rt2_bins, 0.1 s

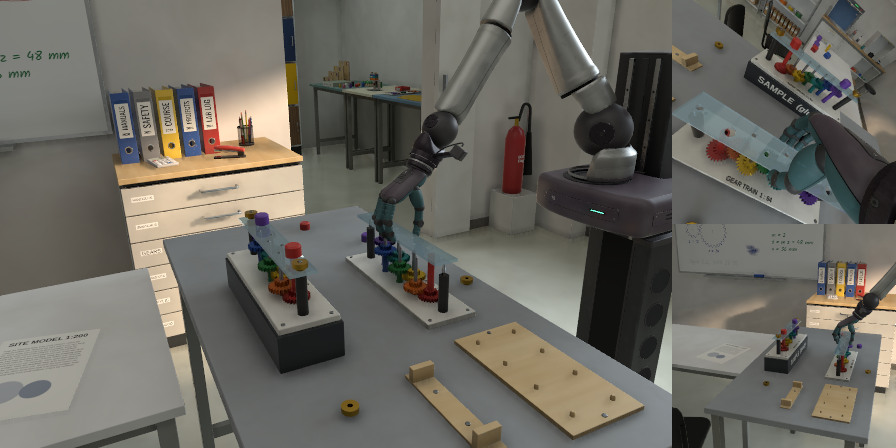R 493 -115 127, -2 9 -100, 100 -1 -2, 45, tips 15 16 124, 20 76 125, 4 77 125, -12 77 122, -28 73 109. Base. Camera 1068 787 532, -39 -86 -34, -90 43 -4

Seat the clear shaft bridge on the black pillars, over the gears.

0 128 128 128 128 128 128 174 128 128 128 128 128 128 128 128 128 128 128 128 128 128 128 128 128 128
